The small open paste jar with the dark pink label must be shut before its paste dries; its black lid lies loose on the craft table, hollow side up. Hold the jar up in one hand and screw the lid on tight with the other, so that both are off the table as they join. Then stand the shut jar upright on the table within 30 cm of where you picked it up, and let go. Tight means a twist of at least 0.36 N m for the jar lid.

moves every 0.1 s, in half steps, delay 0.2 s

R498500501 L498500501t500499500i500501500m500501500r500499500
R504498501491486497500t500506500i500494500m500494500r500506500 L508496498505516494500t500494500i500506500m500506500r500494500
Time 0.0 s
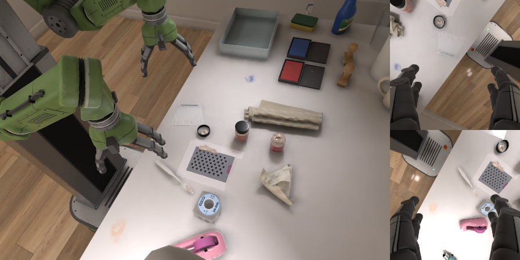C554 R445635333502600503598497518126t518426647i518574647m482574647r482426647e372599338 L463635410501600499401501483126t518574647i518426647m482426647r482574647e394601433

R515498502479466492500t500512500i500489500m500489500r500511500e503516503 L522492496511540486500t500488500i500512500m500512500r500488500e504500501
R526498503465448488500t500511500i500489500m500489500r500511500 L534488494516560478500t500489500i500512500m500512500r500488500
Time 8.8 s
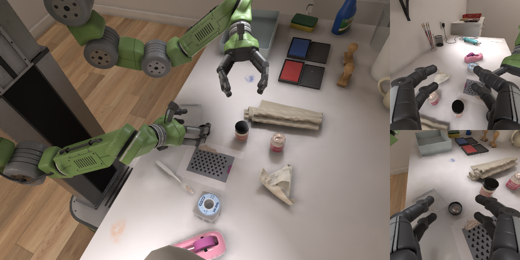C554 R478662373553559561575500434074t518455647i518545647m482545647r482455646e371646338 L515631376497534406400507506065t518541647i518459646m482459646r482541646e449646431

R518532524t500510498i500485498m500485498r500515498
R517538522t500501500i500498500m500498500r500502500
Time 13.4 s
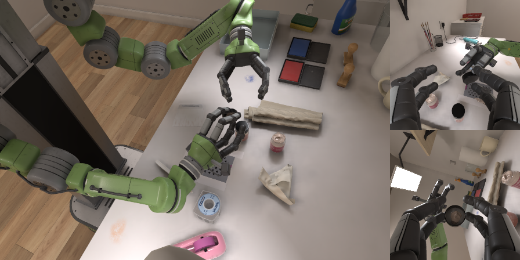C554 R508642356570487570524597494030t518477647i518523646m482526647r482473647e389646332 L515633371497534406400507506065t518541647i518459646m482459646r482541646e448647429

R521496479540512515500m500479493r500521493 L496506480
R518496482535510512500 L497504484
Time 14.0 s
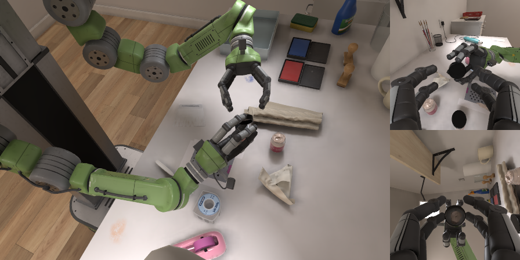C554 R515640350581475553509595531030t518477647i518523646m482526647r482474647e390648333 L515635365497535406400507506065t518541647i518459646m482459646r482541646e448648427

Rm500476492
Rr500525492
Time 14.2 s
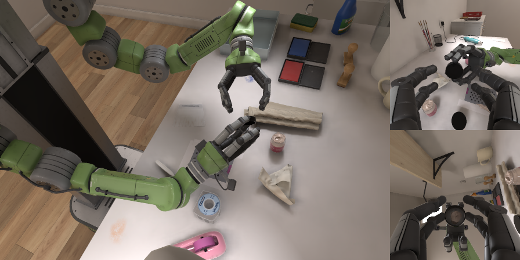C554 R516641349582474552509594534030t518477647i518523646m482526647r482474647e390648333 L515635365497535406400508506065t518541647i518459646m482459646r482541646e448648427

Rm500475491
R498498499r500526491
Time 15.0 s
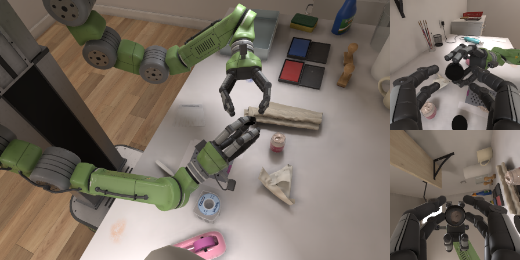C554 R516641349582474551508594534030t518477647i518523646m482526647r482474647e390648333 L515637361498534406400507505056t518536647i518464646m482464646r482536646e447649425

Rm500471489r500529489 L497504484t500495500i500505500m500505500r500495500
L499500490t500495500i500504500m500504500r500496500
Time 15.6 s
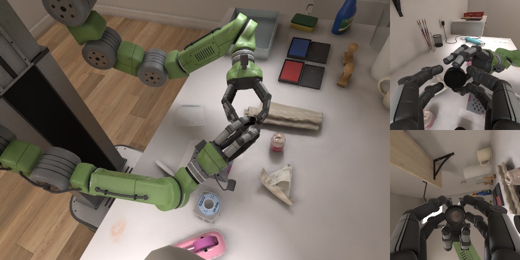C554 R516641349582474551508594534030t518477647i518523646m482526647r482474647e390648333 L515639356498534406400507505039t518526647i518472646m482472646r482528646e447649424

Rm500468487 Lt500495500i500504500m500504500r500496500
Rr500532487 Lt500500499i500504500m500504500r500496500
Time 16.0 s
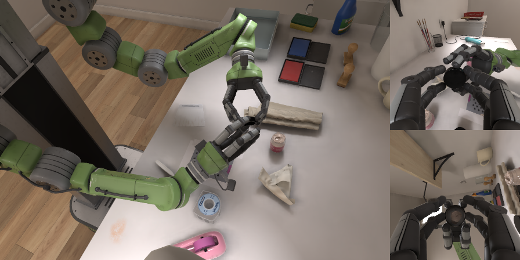C554 R516641349582474551508594534030t518477647i518523646m482526647r482474647e390648333 L515638356498534406400507505029t518522647i518476646m482476646r482524646e447649424

Rr500533486 Lt500501500i500499500m500504500r500496500
Rm500466486 Lm500504500r500496500
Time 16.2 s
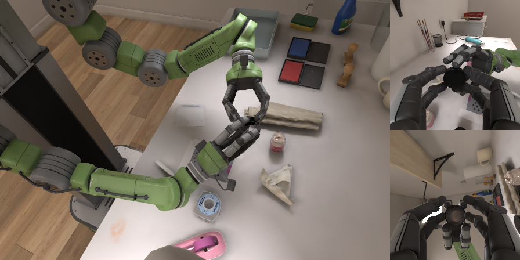C554 R516641349582474551508594534030t518477647i518523646m482526647r482474647e390648333 L515638356498534406400507505029t518523646i518477646m482478646r482521646e447649424

Rr500534486 Lt500493498i500511497m500510497r500490497
Rt500496500i500504500m500469487r500530487 Lt500485495i500523492m500520492r500480492
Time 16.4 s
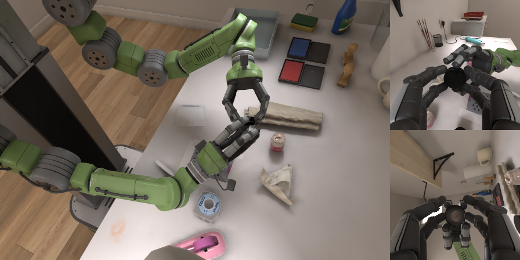C554 R516641349582474551508594534030t518477647i518523646m482526647r482474647e390648333 L515638356498534406400507505030t518523646i518477647m482480647r482520647e447649424

Rt500490500i500510500m500475489r500524489 Lt500485495i500523492m500521491r500479491
Rt500485500i500515500m500482491r500517491 Lt500483493i500525489m500523489r500476489
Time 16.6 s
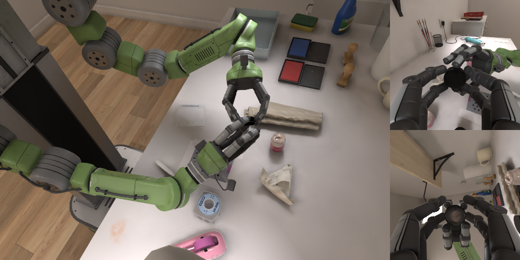C554 R516640349582474551508594534030t518477647i518523646m482526647r482474647e390648333 L515638356498534406400507505027t518522646i518479646m482481646r482519646e447649424

R498498499t500483500i500518500m500489494r500510494 Lt500481492i500528487m500527487r500472486
Rt500485500i500516500m500496496r500503497 Lt499478490i500532484m500530484r500468483
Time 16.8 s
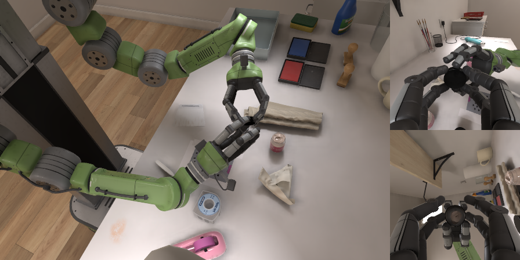C554 R516640349582474551508594534042t518470647i518529647m482526647r482474646e390648333 L515639356498534406400507505023t519520646i518481646m482483645r482518646e447649424

Rm500499498r500500499 Lt499475488i500535481m500533482r500464480
Rm500502499r500496500 Lt499472486i500538478m500535479r500461476
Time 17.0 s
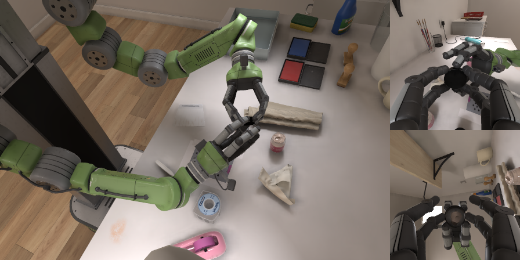C554 R516640349582474551508594534064t518459647i518539647m482527645r482474645e390648333 L515639356498534406400507505022t520520645i518481645m482484645r482518646e447649424

Rm500506501r500493501
R490502495m500509501r500489501 L499496502502500501500i500539477m500536478r500461476
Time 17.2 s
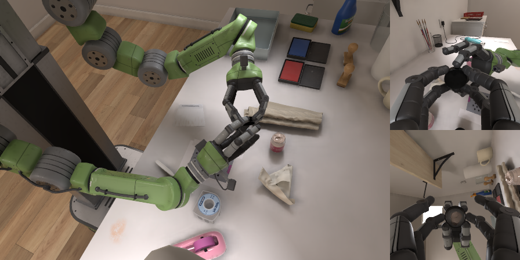C554 R516640349582474551508594534076t518454647i518546647m482528644r482472644e390648333 L515639356498534406400507505021t520519645i518482645m482485645r482517645e447649424

R472508483m500514502r500485502 L499492511509496503500
R458514473495500497500m500513502r500487502 L499490519518492505500
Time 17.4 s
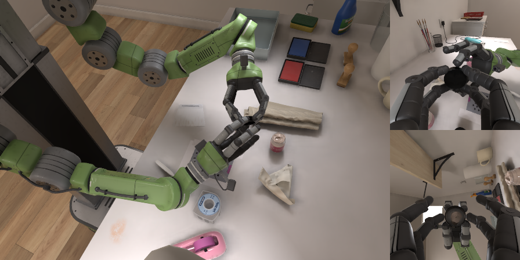C554 R516640349582474551508594534078t518453647i518547647m482530644r482470645e390648333 L515639356498534406400507505021t520518645i518482645m482485645r482517645e447649424

R461516468480500489500m500510501r500491501 L501488523525490505500
R472516471464500484500 L503488522527488506500
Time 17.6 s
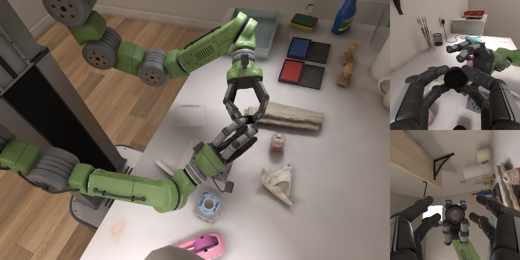C554 R512642347582475551508594533078t518453647i518547647m482539646r482459646e386649333 L516638358499538408400505503020t520518645i518482645m482485645r482517645e448648424

R487512479456500480500 L506490519530486510500
R498508486456498480500 L509492516530486510500
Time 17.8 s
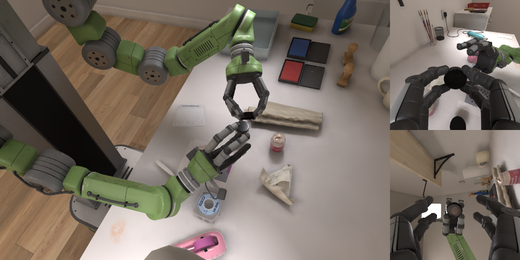C554 R508644343581476554513596524078t518453647i518547647m482545647r482454647e385649332 L516637360502547412400503499020t520518645i518482645m482485645r482517645e449645424

R506508492454498480500m500501500 L511492515530488508500
R509508495454500480500 L511490515530488508500
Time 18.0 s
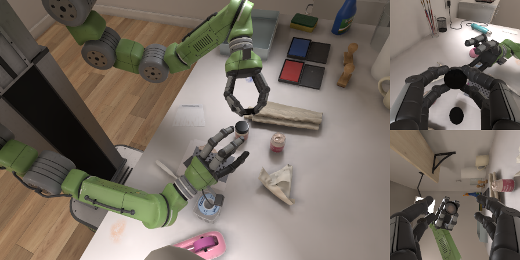C554 R508645341579479557521598507078t518453647i518547647m482546646r482453647e386649331 L517636362504557418400499494020t520518645i518482645m482485645r482517645e451642423

R510504499457500482500 L510492514530486510500
R513504502457500482500 L512492511530486508500
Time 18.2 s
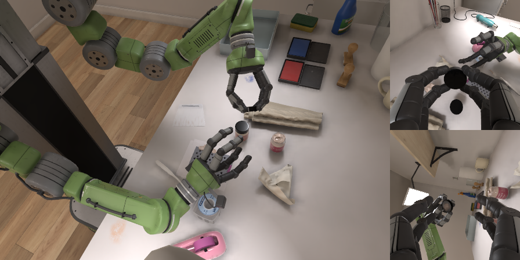C554 R509647341577484561528596490078t518453647i518547647m482546646r482453647e389649330 L519636364506566425401497489020t520518645i518482645m482485645r482517645e453638421

R516504504454500480500 L514494511530486508500i501539477m501535479r501462477
R516506506454500480500 L516494510530486508500
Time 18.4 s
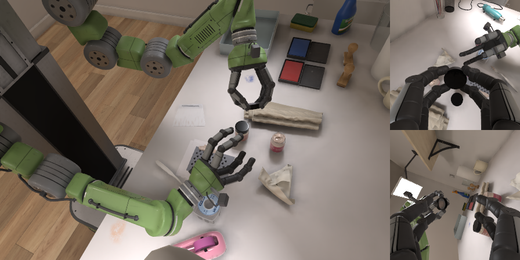C554 R510647341576488563534591475078t518453647i518547647m482547646r482453647e391649329 L520636366507574433402495483020t520518645i518482645m482485645r482517645e455634419

R517508507455500482500 L517496509530486508500
R519508509455500482500e512498498 L519494509530486508500e516442476
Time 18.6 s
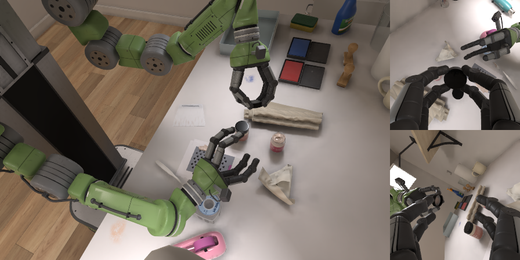C554 R512648341576493565540584463078t518453647i518547647m482547646r482453647e392649329 L522635367508579440402494479020t520518645i518482645m482485645r482517645e456631418

R520510511457500482500 L520494511530488508500t498474486i501539476m501535479r501462477
R521510513456500480500 L522496510530488508500i501539476m501535479r501462477
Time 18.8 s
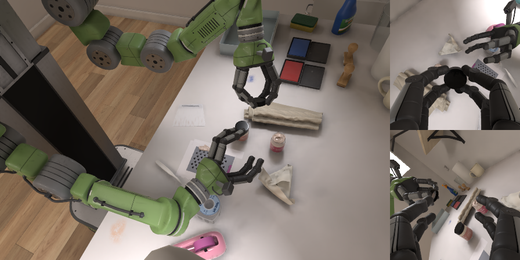C554 R514649342576498566545574450078t518453647i518547647m482547646r482453647e394648328 L524635368508586449404494473020t520518645i518482645m482485645r482517645e458626416

R521514515454500480500 L523498508530486508500i501539476m501535479r501462477
R522516516455500482500 L528498508530486508500i501539477m501536479r501462477
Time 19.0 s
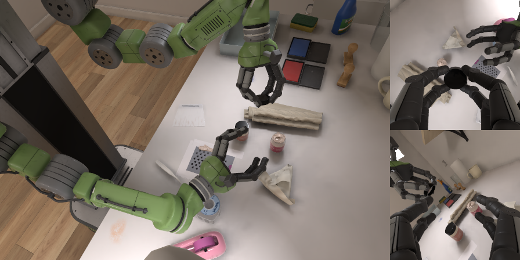C554 R517651343576505565551557436078t518453647i518547647m482547646r482453647e397648328 L527635370507592462406494467020t520518645i518482645m482485645r482517645e460617412

R522518518457500482500 L532500509530486508500i502539477m502536479r502462477
R520524519457500482500 L534500509530486508500i502539477m502535479r502462477
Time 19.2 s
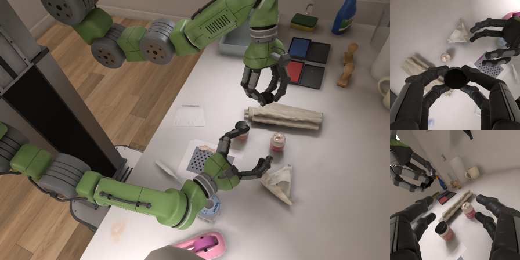C554 R519653345576509564554545429078t518453647i518547647m482547646r482453647e397648328 L529635371506595471407494463020t520518645i518482645m482485645r482517645e462614410

R518526518462500484500 L535500506525488505500i502539477m502535479r502462477
R515524514469500486500 L533500507520492504500i502539476m502535479r502462477
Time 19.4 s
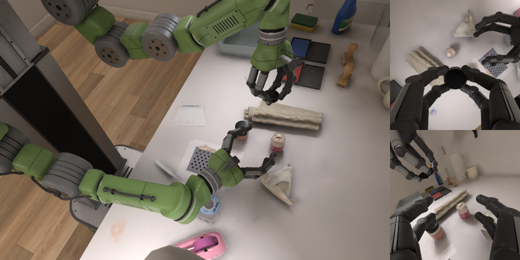C554 R522656347577516562558525422078t518453647i518547647m482547646r482453647e400648329 L534636373503599485410496456020t520518645i518482645m482485645r482517645e468606406

R512522511476500490500 L527500506515494502500i502539476m502535479r502462477
R507516508485500492500 L520500504511496501500i502539476m502535479r502462477
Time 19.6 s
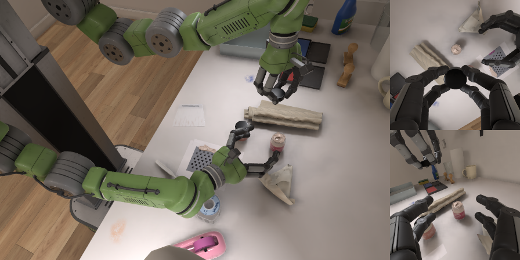C554 R524659349578520559559511420078t518453647i518547647m482547646r482453647e400649330 L538636374501600494412498452020t520518645i518482645m482485645r482517645e472602403

R500508506493500496500 L509500502i502539476m502535479r502462477
Li502539476m502535479r502462477
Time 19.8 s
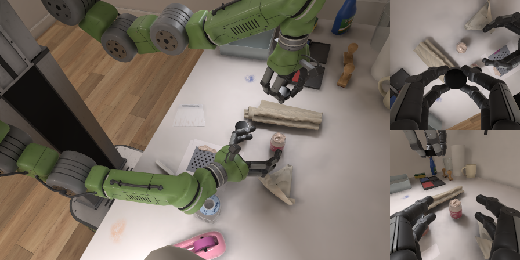C554 R526661350579522558559502419078t518453647i518547647m482547646r482453647e401649331 L541636374499600499413499450020t520518645i518482645m482485645r482517645e474600401

Li502539476m502535479r502462477
Li502539476m502535479r502462477
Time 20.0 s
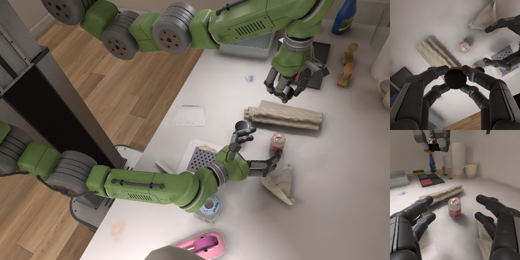C554 R526662350579522557559499419078t518453647i518547647m482547646r482453647e401649331 L542636374499600500413499450020t520518645i518482645m482485645r482517645e475599401

Li502539476m502535479r502462477
Li502539476m502535479r502462477
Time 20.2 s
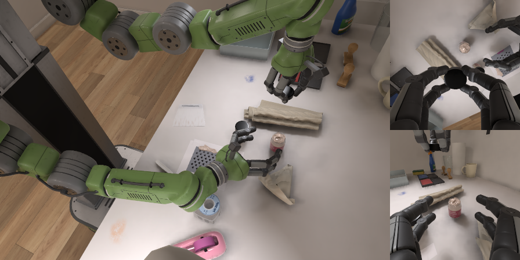C554 R526662350579522557559499419078t518453647i518547647m482547646r482453647e401649331 L542636374499600500413500450020t520518645i518482645m482485645r482517645e475600401

R506510505 Li502539476m502535479r502462477
R514522512 Lt497474486i502539476m502535479r502462477
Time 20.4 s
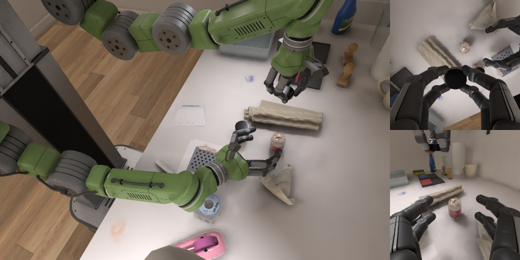C554 R526662350579522557559500419078t518453647i518547647m482547646r482453647e401649331 L542636374499600500413500450020t520518645i518482645m482485645r482517645e475600401

R520532519 Li502539476m502535479r502462477
R526534524 Li502539476m503535479r502462477
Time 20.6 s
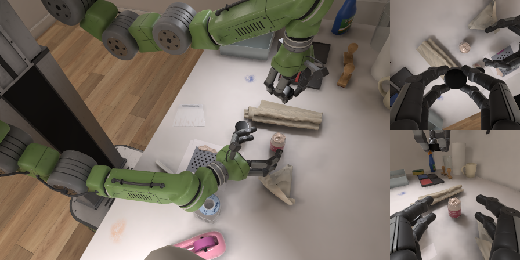C554 R527664351579522557559500419078t518453647i518547647m482547646r482453647e402649331 L542636374499600500413500450020t520518645i518482645m482485645r482517645e475600401

R531534526 Li502539476m503536479r503463477
R533530526 Li502539476m503536479r503463477
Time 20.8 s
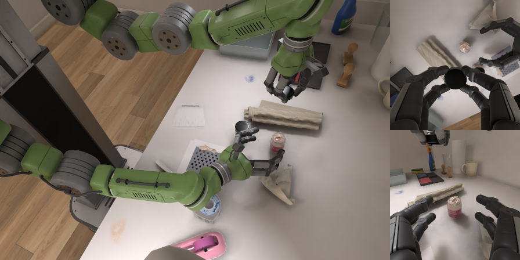C554 R530668353579522558559500419078t518453647i518547647m482547646r482453647e405649332 L542636374499600500413500450021t519519645i518482645m482484645r482517645e475600401

R528522525 Li503539476m503535479r503462477
R523512520501502502500 Li503539476m503535479r503463478
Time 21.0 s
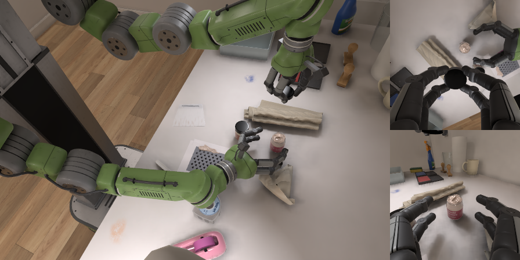C554 R534671356579522558559500419078t518453647i518547647m482547646r482453647e409649332 L542636374500600500413500450021t519519645i518482645m482485645r482517645e475600401

R517506514 Li503539476m503536479r503463478
R509504508 Li503539476m503536479r503463478
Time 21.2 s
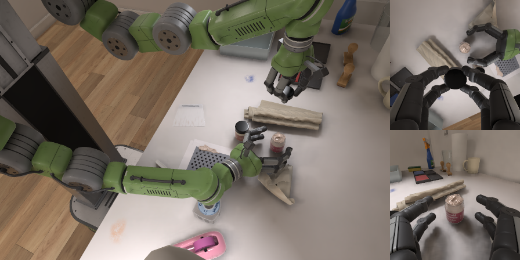C554 R537674359579522557559500419078t518453647i518547647m482547646r482453647e412648333 L542636374499600500413500450021t519519645i518482645m482484645r482517645e475600401

R503500503 Li503539476m503535479r503463478
Li503539476m503535479r503463478
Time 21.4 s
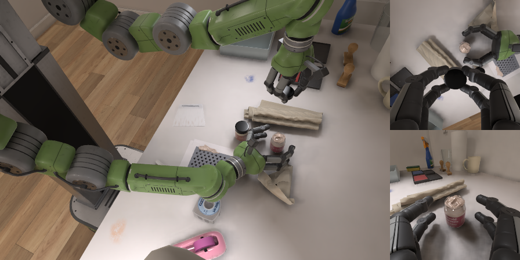C554 R539674360579522557559500419078t518453647i518547647m482547646r482453647e414647333 L542636375499600500413500450021t519519645i518482645m482484645r482517645e475600401

Li503539476m503535479r503463478
Li503539476m503535479r503463478
